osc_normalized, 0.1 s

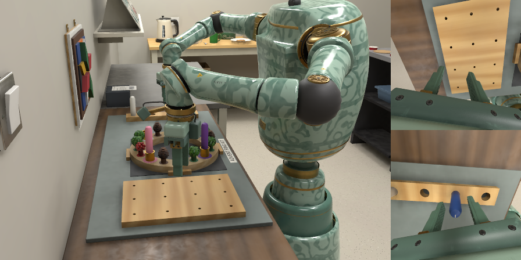R 423 -374 88, 0 0 -100, -96 -29 0, 48. L 470 346 145, 0 0 -100, -37 -93 0, 48. Base. Camera 564 1165 557, -14 -92 -36, -99 15 0

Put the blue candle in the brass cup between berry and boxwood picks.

[0.003, -0.001, 0.003, 0.000, 0.000, 0.000, 0.86, 0.000, 0.000, 0.000, 0.000, 0.000, 0.000, 0.13, 0.000, 0.000, 0.000]
